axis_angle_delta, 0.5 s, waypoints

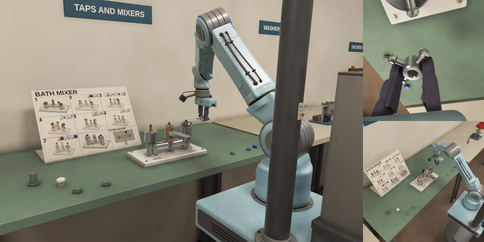R 572 -124 151, 1 0 -100, 100 -2 1, 26. Base. Camera -381 664 397, 80 -57 -21, -58 -82 1

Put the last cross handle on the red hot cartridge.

position: 0.8 13.8 5.3; rotation: 0.01 0.01 1.00 25.4; gripper: 0.0
base: 0.0 0.0 0.0
